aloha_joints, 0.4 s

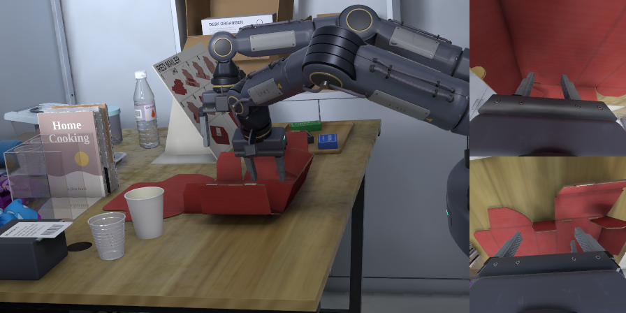R joints -6 66 17 31 -31 88 -72, 671 -118 847, 0 7 -100, -100 3 0, 110. L joints 2 61 34 71 -30 56 -58, 568 -36 788, -1 -42 -91, 100 -3 0, 55. Torso joints 386. Base. Camera 160 1603 1296, 27 -93 -26, -96 -25 -10
[0.027, 1.061, 0.598, 1.237, -0.523, 0.977, -1.004, 0.50, -0.101, 1.155, 0.300, 0.545, -0.546, 1.535, -1.262, 1.00, 0.386, 0.000, 0.000, 0.000]

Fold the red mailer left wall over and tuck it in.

[0.029, 1.066, 0.595, 1.240, -0.525, 0.969, -1.005, 0.50, -0.093, 1.162, 0.298, 0.563, -0.545, 1.511, -1.260, 1.00, 0.386, 0.000, 0.000, 0.000]
